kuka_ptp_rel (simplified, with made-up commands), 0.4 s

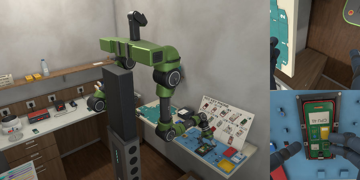R joints 0 -7 97 -41 -88 -92, 422 -295 937, 0 -2 -100, -6 100 -2, 44, tips 0 -31 130, 12 29 130, -12 31 131. L joints 8 -56 137 0 -94 0, 160 232 1010, 45 6 -89, -88 -13 -45, 126, tips 0 75 145, 12 -74 147, -12 -74 147. Torso joints 831. Base. Camera -588 -930 1931, 49 77 -41, 83 -56 -6

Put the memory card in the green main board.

R: PTP_REL {A1 6.62, A2 3.72, A3 -2.94, A4 1.38, A5 3.50, A6 -5.73}
R: GRIP(44.6)
L: PTP_REL {A1 0.22, A2 -0.03, A3 0.00, A4 -0.04, A5 0.04, A6 -0.22}
